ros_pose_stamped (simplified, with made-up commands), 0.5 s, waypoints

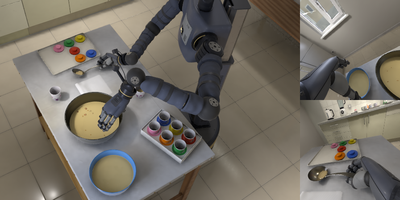R 554 -92 22, 73 16 -67, 16 -98 -7, 6, tips 15 41 124, 24 65 125, 7 57 125, -10 41 61, -21 41 55. L 540 471 337, 0 0 -100, -85 -52 0, 96, tips 15 12 123, 21 -106 124, 4 -106 125, -13 -107 122, -28 -104 102. Base. Camera 601 1247 1522, -16 -57 -80, -98 16 8
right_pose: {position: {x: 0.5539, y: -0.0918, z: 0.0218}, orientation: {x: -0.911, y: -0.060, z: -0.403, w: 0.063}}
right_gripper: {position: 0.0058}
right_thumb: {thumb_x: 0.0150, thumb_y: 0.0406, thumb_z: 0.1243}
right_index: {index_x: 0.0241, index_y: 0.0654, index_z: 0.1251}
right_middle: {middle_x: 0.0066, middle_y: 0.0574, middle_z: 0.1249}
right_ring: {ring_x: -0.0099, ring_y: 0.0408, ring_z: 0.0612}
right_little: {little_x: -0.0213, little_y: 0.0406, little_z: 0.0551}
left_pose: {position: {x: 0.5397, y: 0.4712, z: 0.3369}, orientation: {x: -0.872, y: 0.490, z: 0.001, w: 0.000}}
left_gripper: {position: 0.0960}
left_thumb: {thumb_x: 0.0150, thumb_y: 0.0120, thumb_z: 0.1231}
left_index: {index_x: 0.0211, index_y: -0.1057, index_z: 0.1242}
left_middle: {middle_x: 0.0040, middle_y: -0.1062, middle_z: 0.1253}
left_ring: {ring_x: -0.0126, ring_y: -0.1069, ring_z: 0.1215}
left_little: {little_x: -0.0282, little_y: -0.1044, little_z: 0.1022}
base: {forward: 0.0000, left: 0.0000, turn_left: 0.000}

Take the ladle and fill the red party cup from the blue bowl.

right_pose: {position: {x: 0.5540, y: -0.0914, z: 0.0581}, orientation: {x: -0.913, y: -0.095, z: -0.389, w: 0.074}}
right_gripper: {position: 0.0000}
right_thumb: {thumb_x: 0.0155, thumb_y: 0.0446, thumb_z: 0.1229}
right_index: {index_x: 0.0238, index_y: 0.0634, index_z: 0.1246}
right_middle: {middle_x: 0.0065, middle_y: 0.0567, middle_z: 0.1242}
right_ring: {ring_x: -0.0100, ring_y: 0.0407, ring_z: 0.0611}
right_little: {little_x: -0.0211, little_y: 0.0405, little_z: 0.0551}
left_pose: {position: {x: 0.5397, y: 0.4711, z: 0.3370}, orientation: {x: -0.872, y: 0.490, z: 0.001, w: 0.000}}
